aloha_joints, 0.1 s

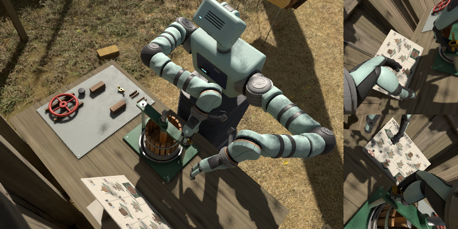R joints 125 13 -72 85 104 -116 134, 480 181 214, 4 2 -100, 100 5 4, 11, tips 13 28 104, 17 51 105, 3 51 103. L joints 95 99 -58 108 124 -77 34, 543 316 258, 0 0 -100, -91 42 0, 66, tips 13 0 105, 17 -79 106, 4 -79 105. Torso joints 123. Base. Camera 871 415 1042, -43 -36 -83, -73 68 8
[1.665, 1.723, -1.005, 1.893, 2.161, -1.349, 0.597, 0.82, 0.013, 0.000, 0.105, 0.017, -0.079, 0.106, 0.004, -0.079, 0.105, 2.180, 0.219, -1.253, 1.487, 1.814, -2.021, 2.344, 0.13, 0.013, 0.028, 0.104, 0.017, 0.051, 0.105, 0.003, 0.051, 0.103, 0.123, 0.000, 0.000, 0.000]

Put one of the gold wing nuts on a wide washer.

[1.665, 1.723, -1.005, 1.893, 2.161, -1.350, 0.597, 0.82, 0.013, 0.000, 0.105, 0.018, -0.079, 0.105, 0.004, -0.079, 0.105, 2.177, 0.221, -1.253, 1.488, 1.811, -2.020, 2.340, 0.00, 0.014, 0.041, 0.100, 0.017, 0.042, 0.102, 0.004, 0.047, 0.101, 0.123, 0.000, 0.000, 0.000]
